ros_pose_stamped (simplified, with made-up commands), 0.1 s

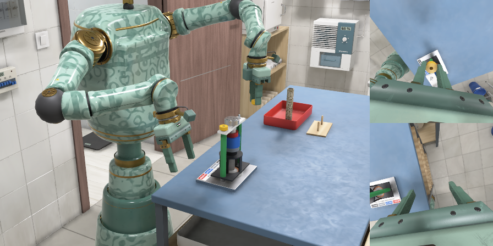R 454 -334 183, 29 1 -96, 0 -100 -1, 85. L 501 80 248, 1 0 -100, 77 -64 1, 26. Base. Camera 1056 -1315 753, -48 80 -37, 86 51 -2
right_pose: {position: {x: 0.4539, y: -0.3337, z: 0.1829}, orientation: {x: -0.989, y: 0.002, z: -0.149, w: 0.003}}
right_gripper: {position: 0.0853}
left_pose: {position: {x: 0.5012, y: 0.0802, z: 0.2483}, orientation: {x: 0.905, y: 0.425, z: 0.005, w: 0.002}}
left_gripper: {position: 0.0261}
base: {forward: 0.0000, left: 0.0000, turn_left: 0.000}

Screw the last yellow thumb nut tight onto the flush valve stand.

right_pose: {position: {x: 0.4540, y: -0.3338, z: 0.1829}, orientation: {x: -0.989, y: 0.002, z: -0.149, w: 0.003}}
left_pose: {position: {x: 0.4904, y: 0.0571, z: 0.2490}, orientation: {x: 0.907, y: 0.422, z: 0.004, w: 0.002}}
left_gripper: {position: 0.0000}
base: {forward: 0.0001, left: 0.0000, turn_left: 0.000}
